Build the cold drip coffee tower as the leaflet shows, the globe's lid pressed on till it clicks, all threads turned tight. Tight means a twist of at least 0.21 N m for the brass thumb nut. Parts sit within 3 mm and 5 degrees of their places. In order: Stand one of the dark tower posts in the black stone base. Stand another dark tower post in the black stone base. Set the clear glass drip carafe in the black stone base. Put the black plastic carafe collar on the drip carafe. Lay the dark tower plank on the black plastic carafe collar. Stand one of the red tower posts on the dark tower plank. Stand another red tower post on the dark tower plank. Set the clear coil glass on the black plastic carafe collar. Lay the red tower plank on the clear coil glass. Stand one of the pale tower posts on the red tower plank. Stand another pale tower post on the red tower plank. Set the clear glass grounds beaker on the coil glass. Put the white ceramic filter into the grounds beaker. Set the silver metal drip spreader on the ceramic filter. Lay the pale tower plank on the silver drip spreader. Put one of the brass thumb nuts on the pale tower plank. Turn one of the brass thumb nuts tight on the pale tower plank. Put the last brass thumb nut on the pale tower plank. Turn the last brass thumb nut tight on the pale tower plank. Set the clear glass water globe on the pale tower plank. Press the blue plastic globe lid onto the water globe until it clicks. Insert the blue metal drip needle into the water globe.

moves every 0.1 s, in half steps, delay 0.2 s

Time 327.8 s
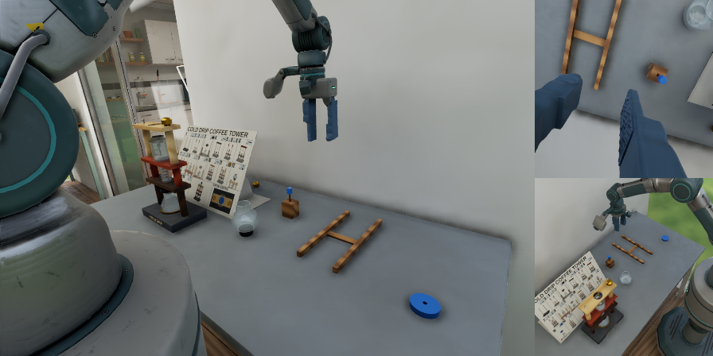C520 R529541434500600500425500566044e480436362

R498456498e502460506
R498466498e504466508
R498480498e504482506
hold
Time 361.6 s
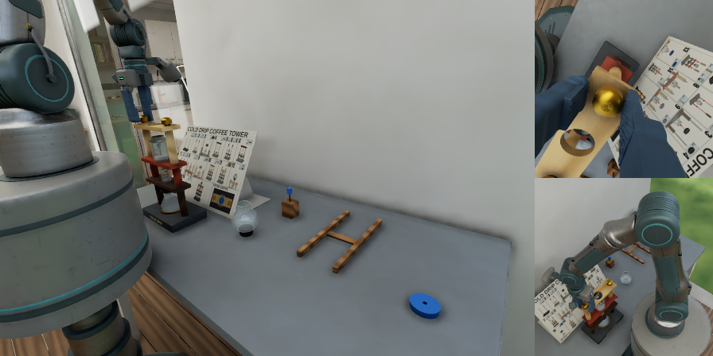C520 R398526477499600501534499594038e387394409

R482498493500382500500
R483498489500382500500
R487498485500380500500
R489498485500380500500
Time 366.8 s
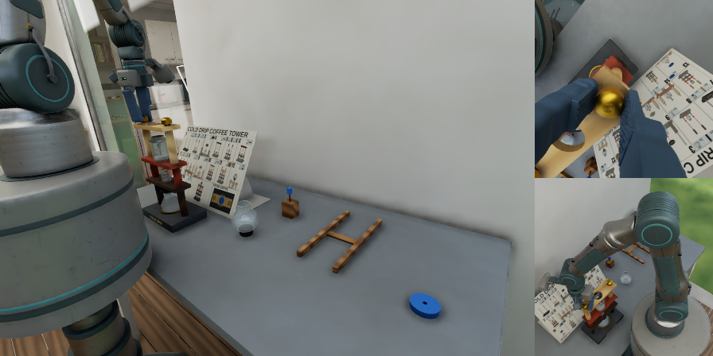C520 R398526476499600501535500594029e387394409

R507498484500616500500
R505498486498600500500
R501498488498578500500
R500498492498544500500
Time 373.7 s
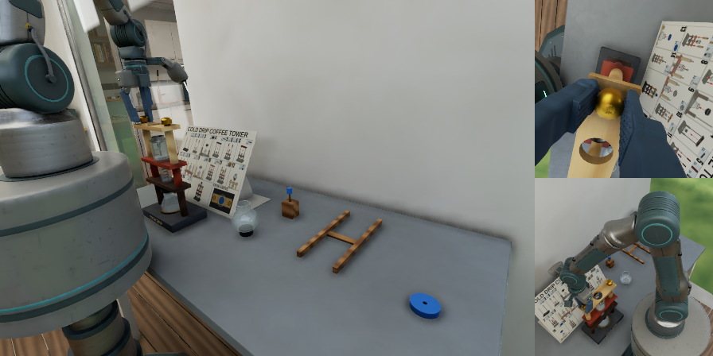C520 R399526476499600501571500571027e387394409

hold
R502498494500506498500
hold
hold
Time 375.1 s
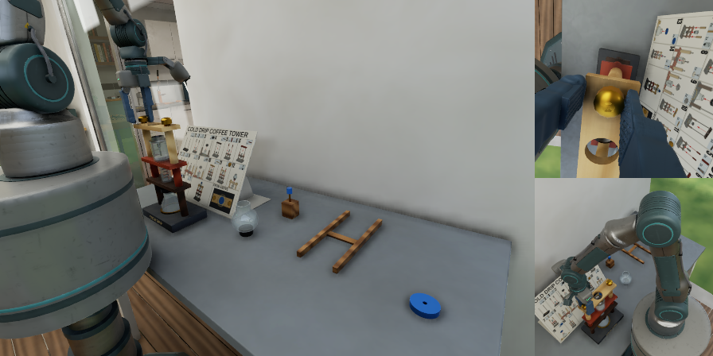C520 R400526475499600502576500565041e387394408

R504428500
R502414498
R508418496
R519436489498498500503
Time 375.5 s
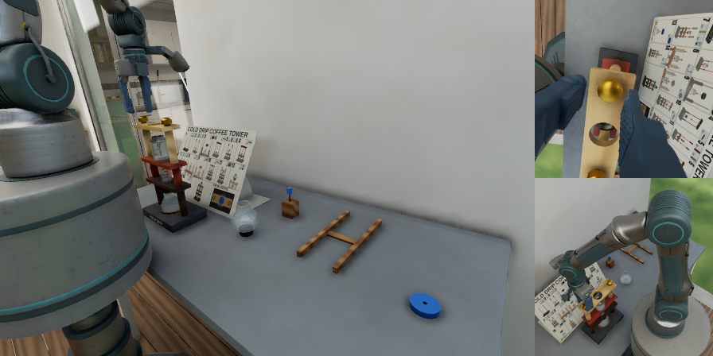C520 R400516475499600502576500565040e386393403

R545464474
R570488458498496498504
R587510443500496498500
R593520441500494498500
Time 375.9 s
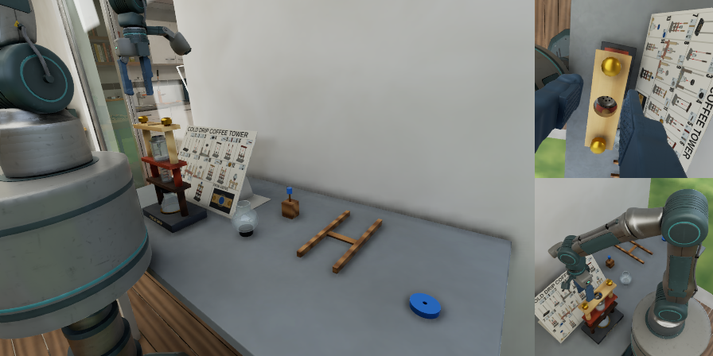C520 R406505472499600501575500566045e385391393

R595528441
R595534443498496498504
R595536443498494498500
R595536443498494498500
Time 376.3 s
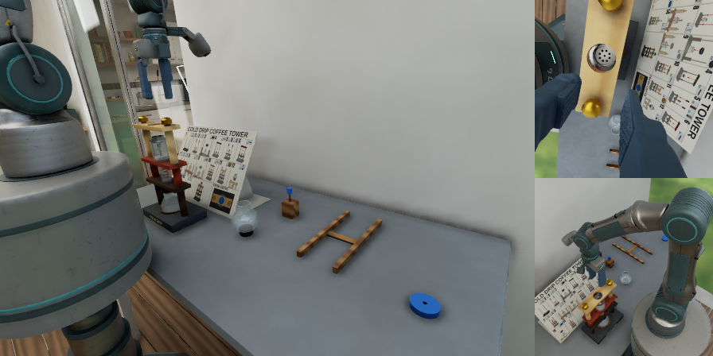C520 R426509461499600502573500568049e386391392

R593536443500494498500
R593536441500494498504
R593536443498496496500
R593538443498496496500
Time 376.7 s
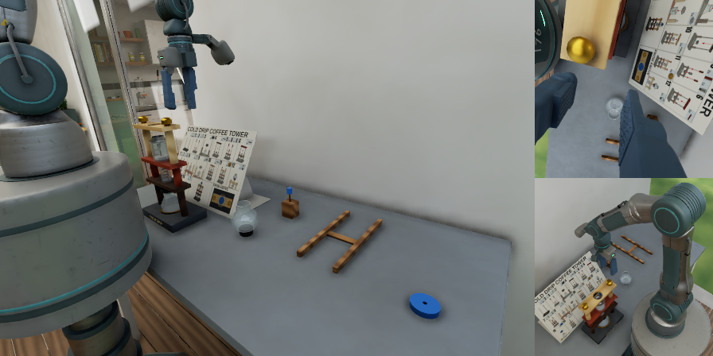C520 R445517450498600501570500571053e393392396

R591546445498494498500
R587554447498494498503
R578566454
R568578460500496496500
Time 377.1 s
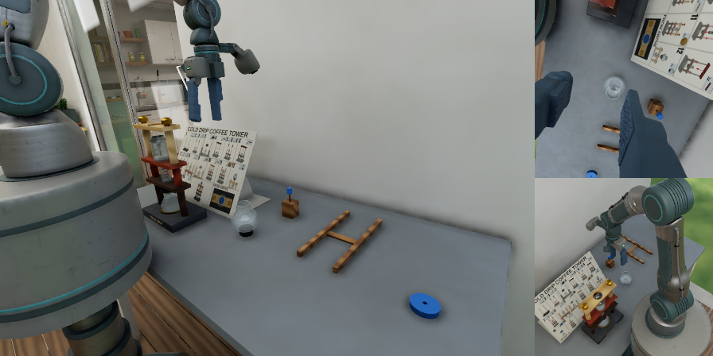C520 R465526438498600501567500574056e405395400

R554592467
R541602474
R525608485
R514610491500498498500
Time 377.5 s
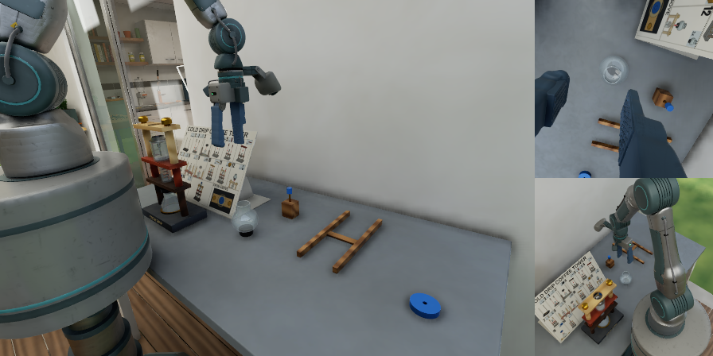C520 R478543430499600501566500575056e424402405

R504610496
R500602498
R496578500
R496552500
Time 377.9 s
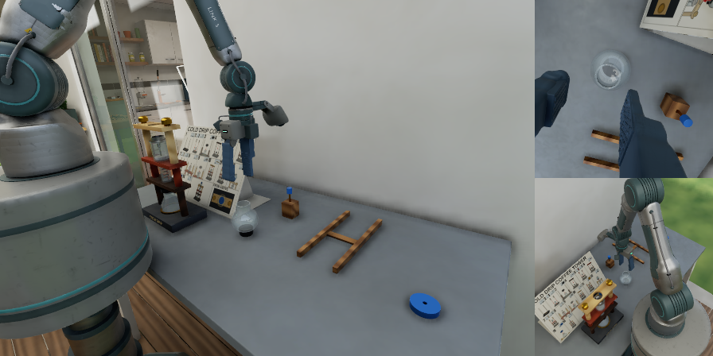C520 R482566429499600500565500576056e442414411

R496524500
hold
hold
R498498498
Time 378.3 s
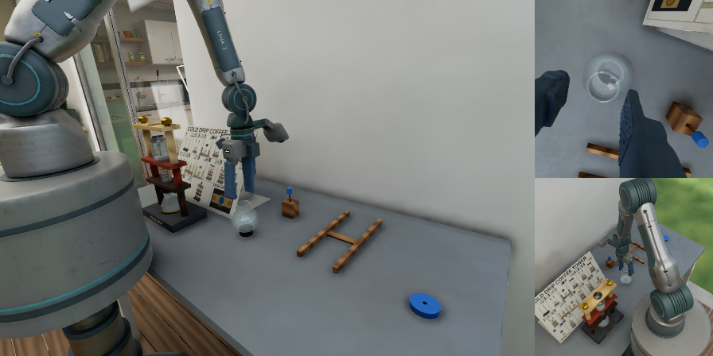C520 R482576429500600500565500576056e450422415

R498500498
R498514496
R496528496
R496538496
R496540496
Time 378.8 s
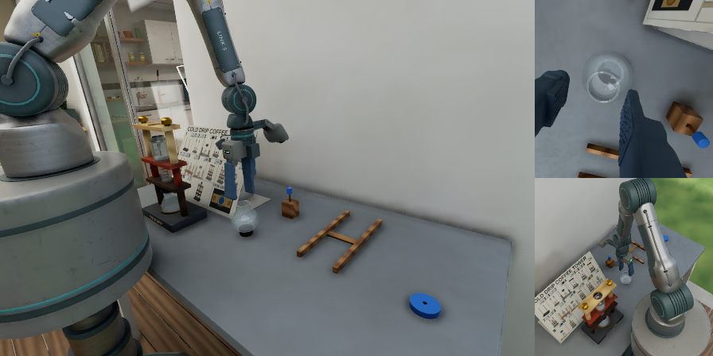C520 R481577428500600500565500576056e451423415

R496532496
R494522496
R496510498
hold
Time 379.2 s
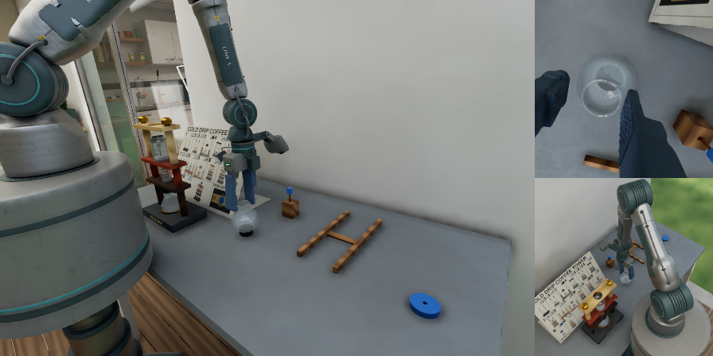C520 R481586428500600500565500576056e456429417

hold
R498496500500500500480
hold
hold
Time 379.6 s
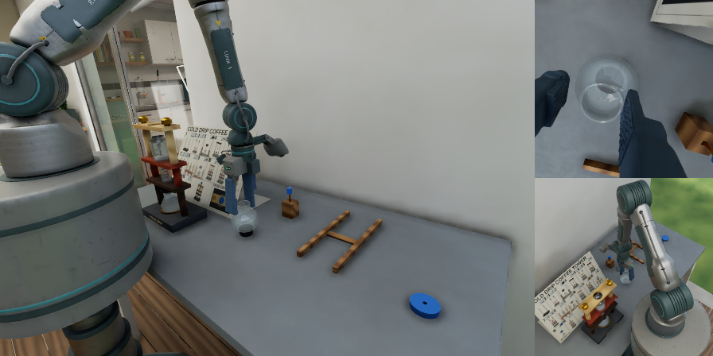C520 R481587428500600500565500576056e457431417

hold
hold
R498498498500500500493
R498496498500500500504
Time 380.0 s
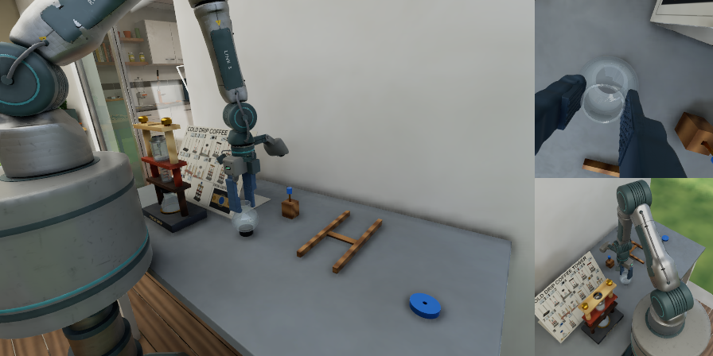C520 R481587428500600500565500576041e457431417

R498486498
R498472500
R498458500
R496450498
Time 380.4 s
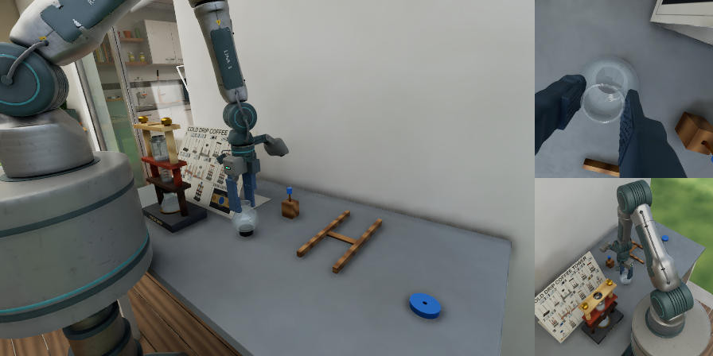C520 R481586428500600500565500576041e456430417

R496454498
R498466500
R498482500
hold
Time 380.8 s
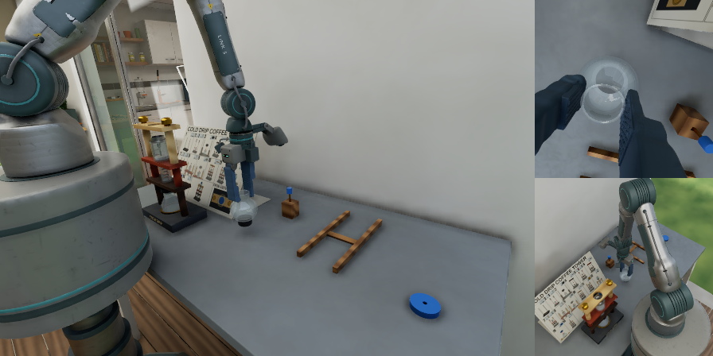C520 R481578427500600500565500576041e451423415

hold
R498480498
R498456498
R498426498
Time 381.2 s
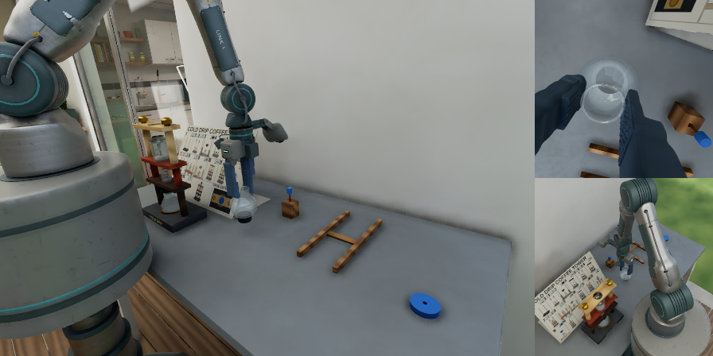C520 R481576428500600500565500576041e450422414

R496408500
R494394502
R492390506
R485390515
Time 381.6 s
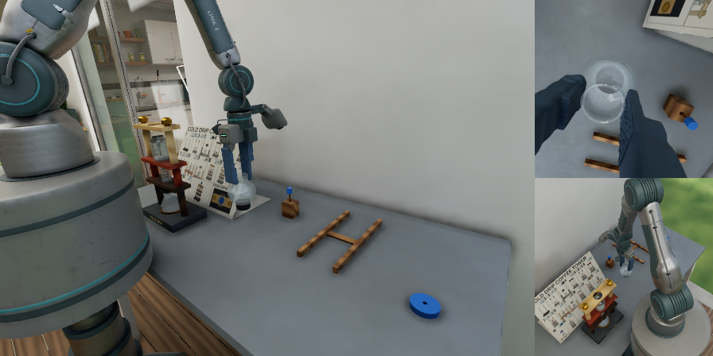C520 R481563428500600500565500576041e441413410

R477394525
R466400536
R456408544
R447418555500500500500
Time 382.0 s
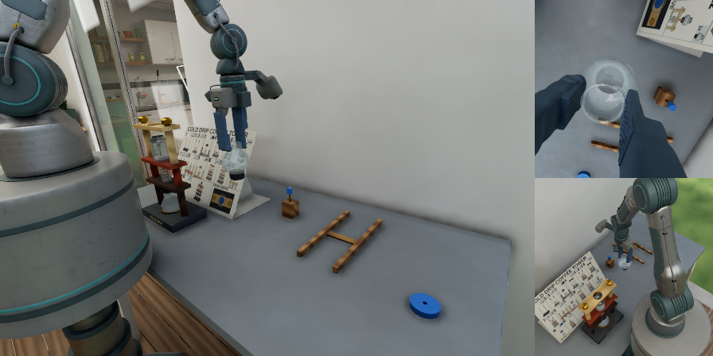C520 R478541431500600500565500576041e424402405

R441428561
R437438567
R434446572502500500500
R430452574
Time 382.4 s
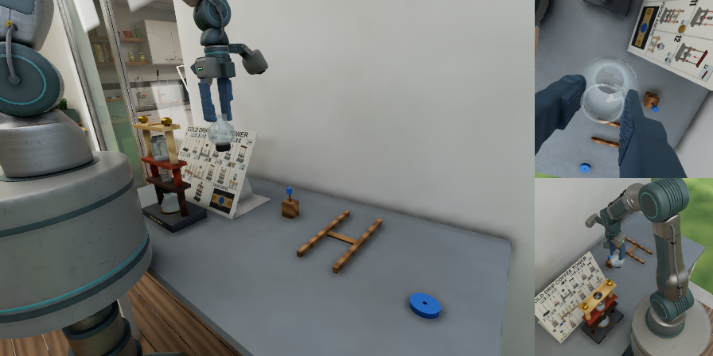C520 R468524441500600500565500576041e408396402

R426454572
R423454568
R419452562502500500500
R412452549
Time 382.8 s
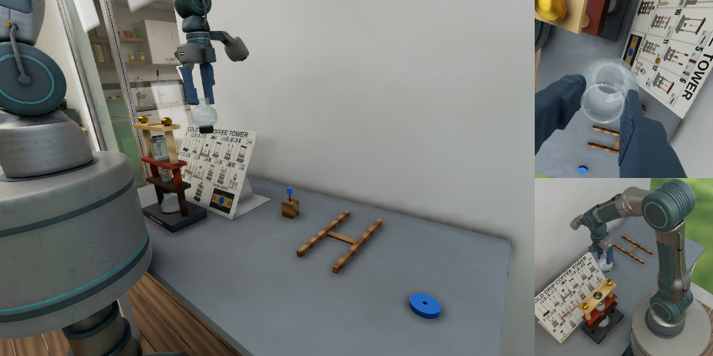C520 R454513456501600500565499576041e398393401

R408452535
R403458513502500502500
R402464493
R409480479502500502500
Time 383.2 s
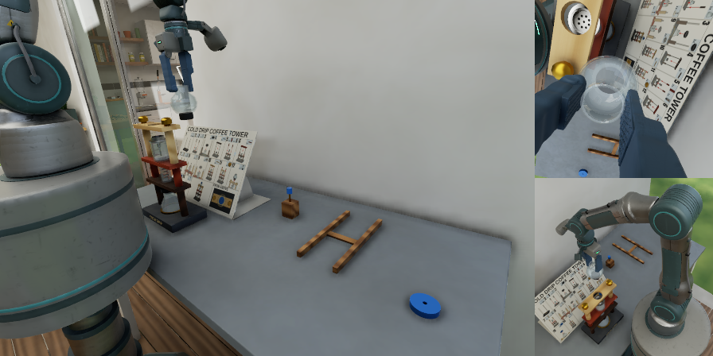C520 R436504467502600501565498576041e390392397

R423498474
R449518481
R474526491
R490520497
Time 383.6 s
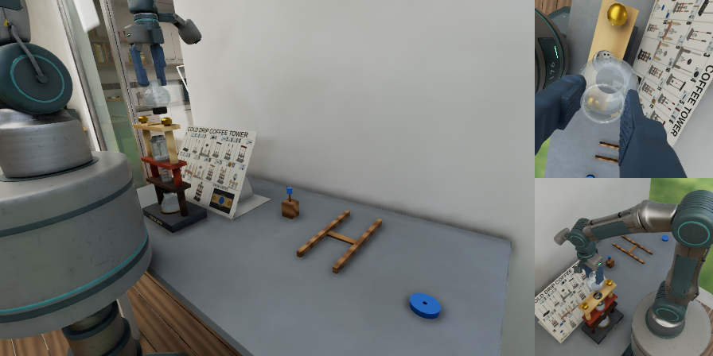C520 R418499464502600502565497576041e383391386

hold
hold
hold
hold
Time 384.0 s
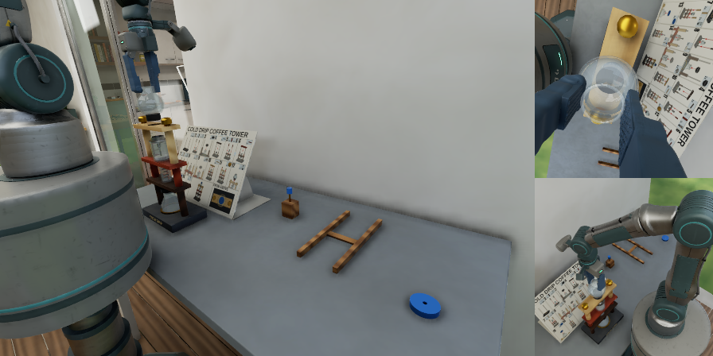C520 R414503463501600501565498576041e383391386

hold
R500498500
hold
R500498498
hold
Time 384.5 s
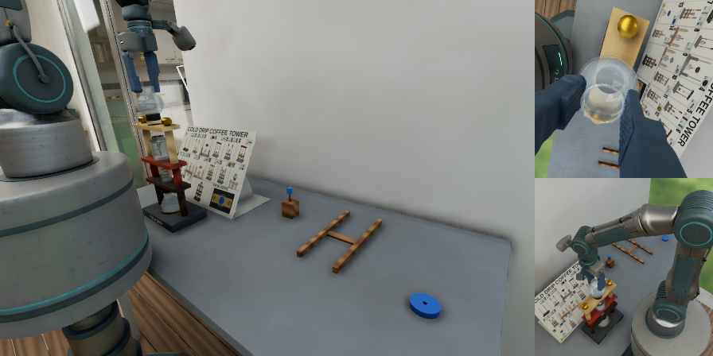C520 R414503463501600502565498576041e383391386

hold
R498500498
R498504498502500498500
R496508498
R498508498
R498506498
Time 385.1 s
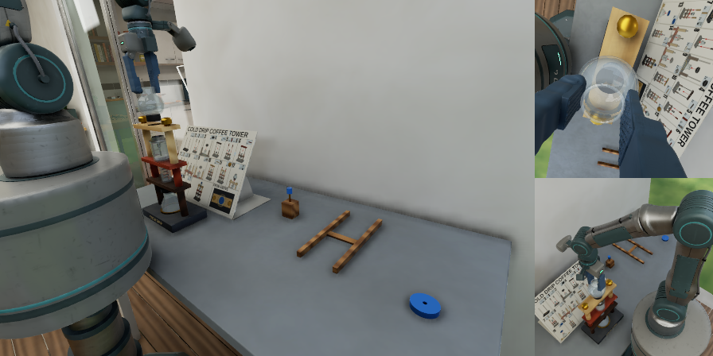C520 R414504463501600502565498576041e383391386

R500506498
R500508498
R500508498
R498508498
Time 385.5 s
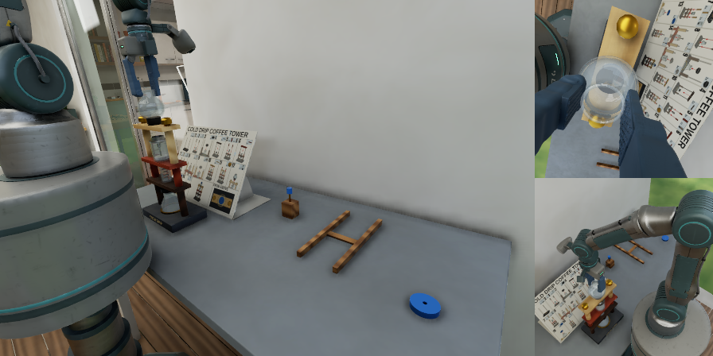C520 R414506463502600503566497576041e383391387

R498508496
R500508496
R500508498
R498508498
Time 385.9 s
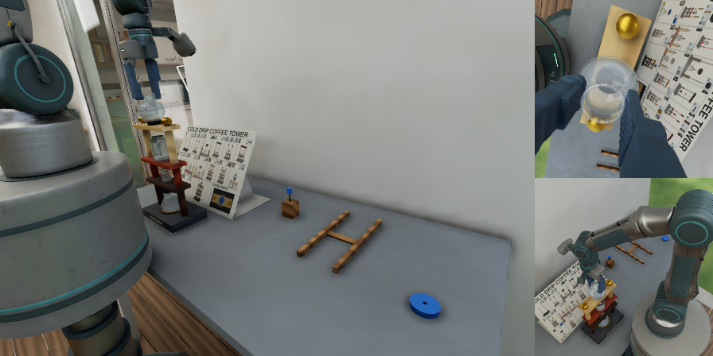C520 R414508463502600502566497575041e384391388

R498506498
R500506498
R500508498
R500506498
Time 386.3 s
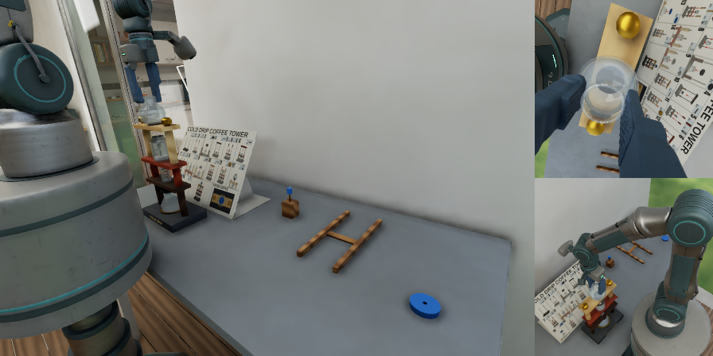C520 R414511463502600503566497575041e384391389

R500498498
hold
hold
hold
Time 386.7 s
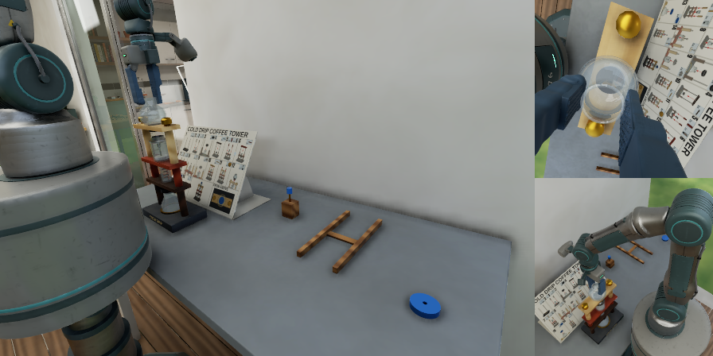C520 R414511463501600502566498576041e385391390

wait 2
R498498498500500500507
R498498498500500500513
R500498498
R500498498
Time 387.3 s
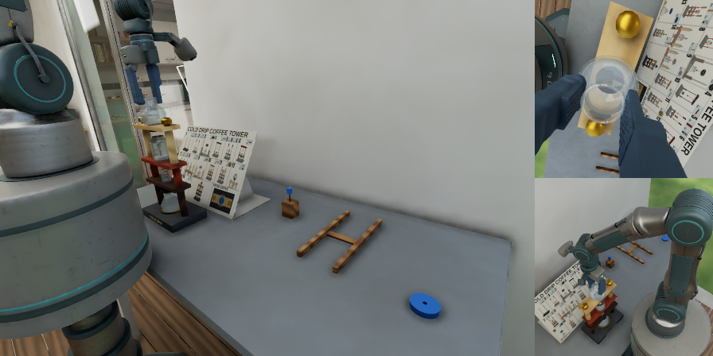C520 R414511463502600502566497575041e384391390

hold
hold
hold
R500478500
R502456502
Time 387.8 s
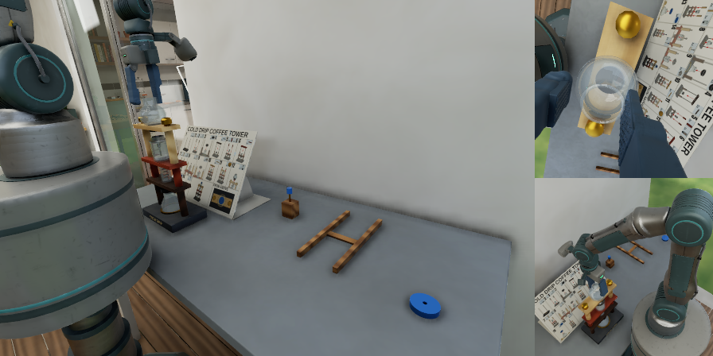C520 R414511463502600502566497575054e385391390

R502438500
R504438498
R514456491500498500500
R525482481500496500500
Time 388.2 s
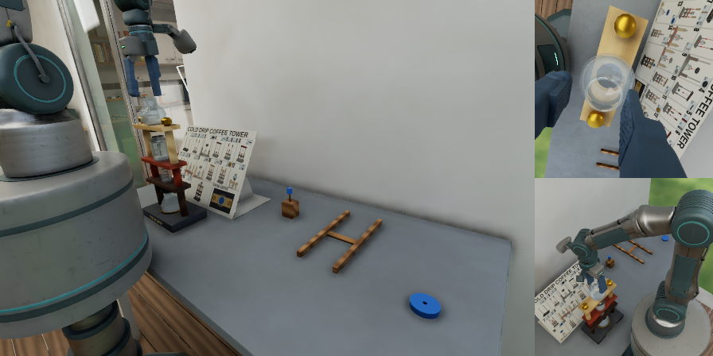C520 R414504464502600502565497576054e383391386

R546512464500492500500
R565530449500488500503
R579544440500486500503
R581550438500486500500
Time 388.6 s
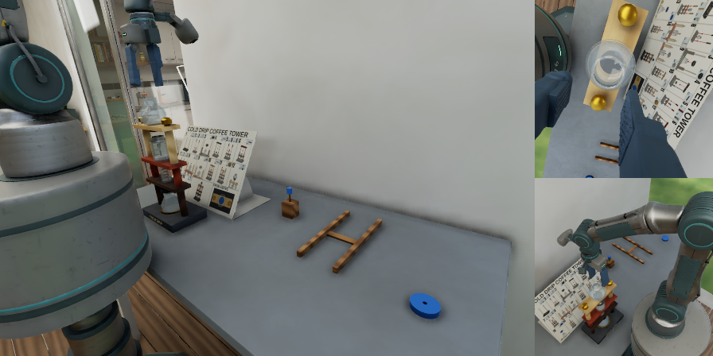C520 R420500460501600503563497578054e381391383

R581554438500486498500
R583554436500486498500
R583554436500486498500
R583554438500486498500
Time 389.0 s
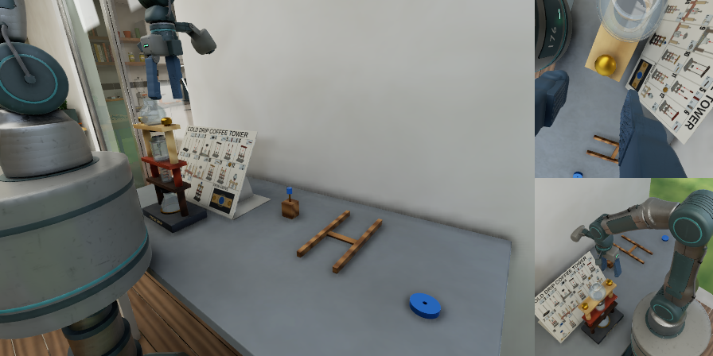C520 R437510448500600504555497583057e385391388

R581554438500486498500
R581554438500486498500
R583554438500486498500
R583556440500486498503
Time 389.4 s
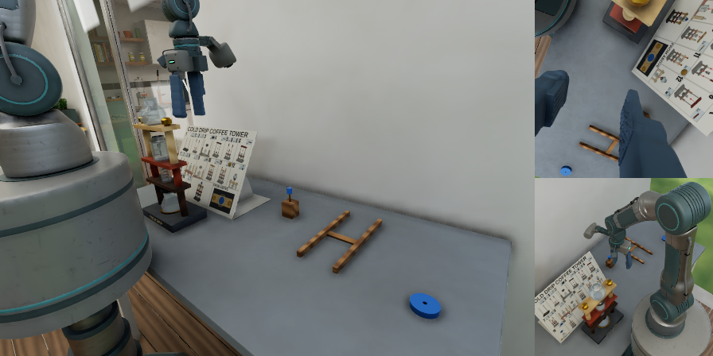C520 R454521436500600505546496588057e396392394

R583556440500486498500
R581554438500486498500
R583554438500486496500
R583554440500486496500
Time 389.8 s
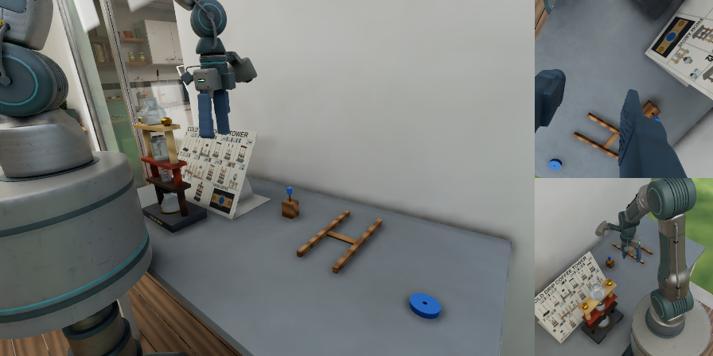C520 R472533423499600505537495593060e414397397

R581554440498486498500
R583554440498486498500
R583556440500486498500
R583556440500488498503
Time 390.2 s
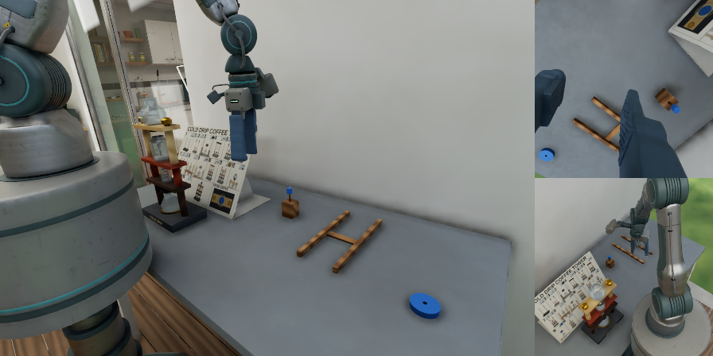C520 R489545410499600506528495596060e432404395

R583554440500488498500
R583554440500486496500
R583554440500486496500
R583554440500486498500
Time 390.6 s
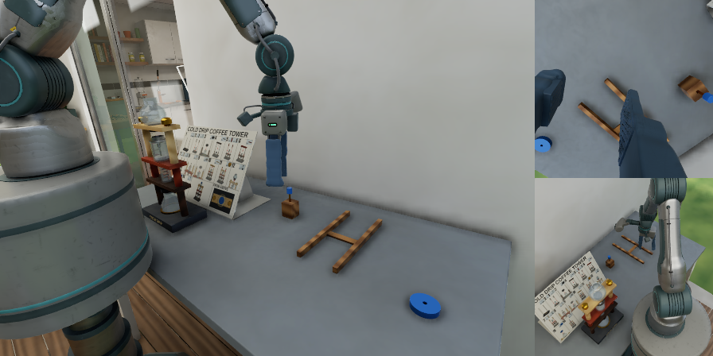C520 R506556398499600506519494598063e449416390

R583554440500486498500
R583556440500486498500
R583554440500486498500
R583554440500486498500
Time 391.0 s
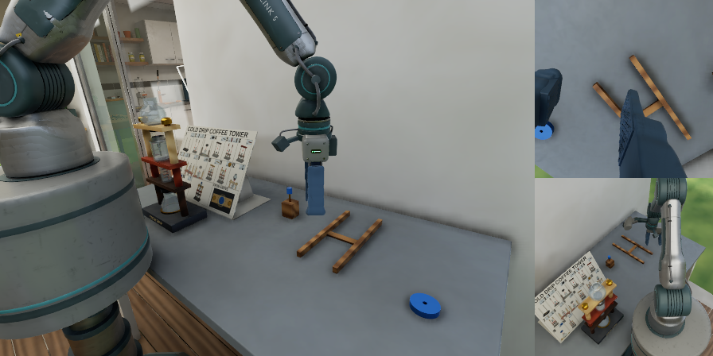C520 R524568385498600507508493599063e463430383

R583554440500486496500
R583554442502486496503
R581554442502488498500
R579552442500488498500
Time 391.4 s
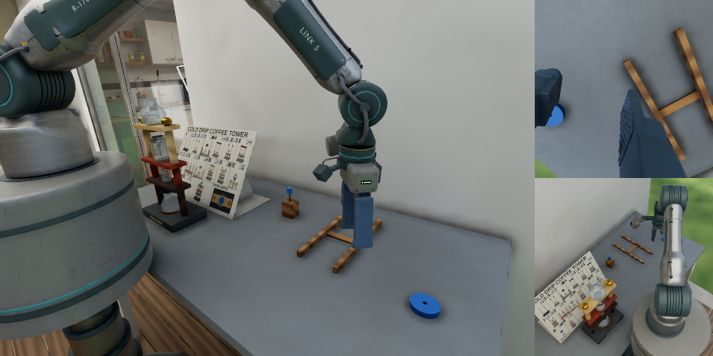C520 R541580373498600507498493600063e474448375

R573548448500488496500
R564540455500490496500
R550532463500492498500
R535522474500494498500
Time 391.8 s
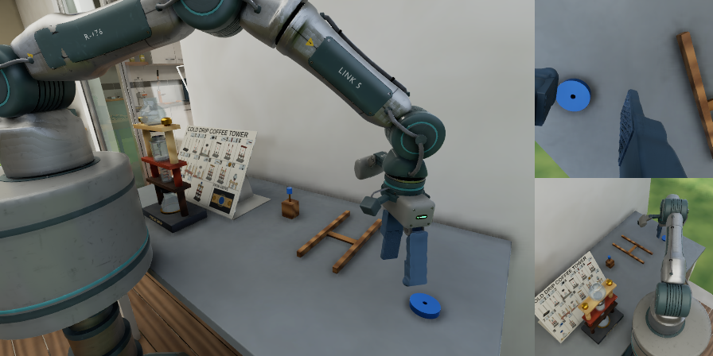C520 R557591361498600508489492599066e481472369

R517512487
hold
hold
hold
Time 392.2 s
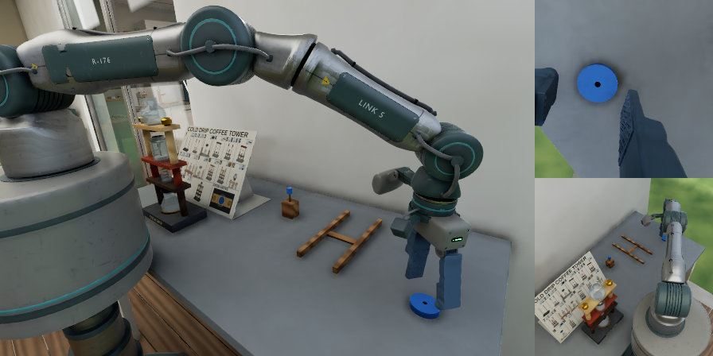C520 R565596355498600509484491598066e482489366

R498496500
R498498500
R496512498
R492526496
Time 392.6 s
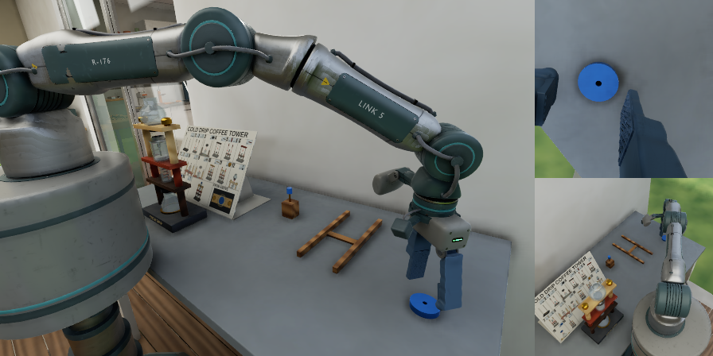C520 R566596355499600508484492598066e483489366

R492536494
R496536496
R498530496
R498520496
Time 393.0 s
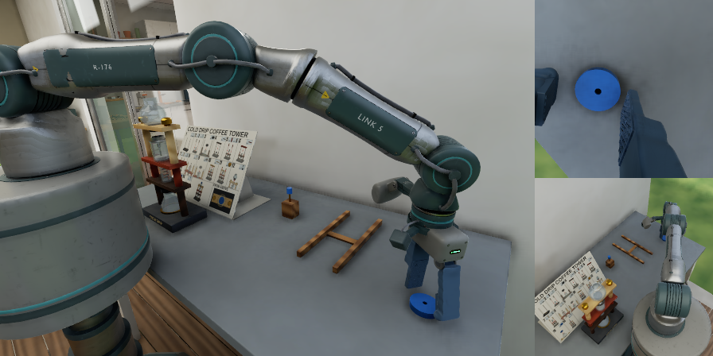C520 R565602354498600508485492598066e483493366

R496508498
hold
hold
hold
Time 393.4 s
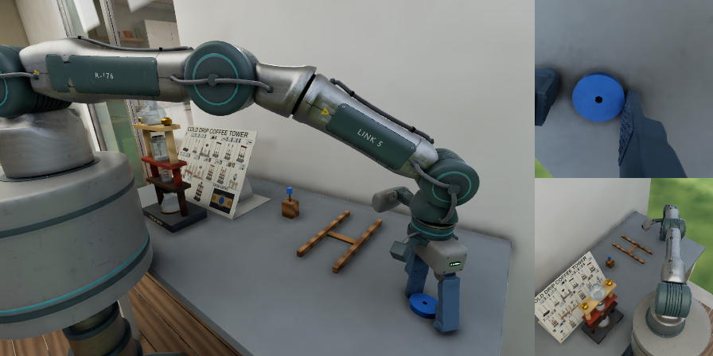C520 R565606354499600508485492598066e482499365

R496498500500500500477
hold
hold
hold
hold
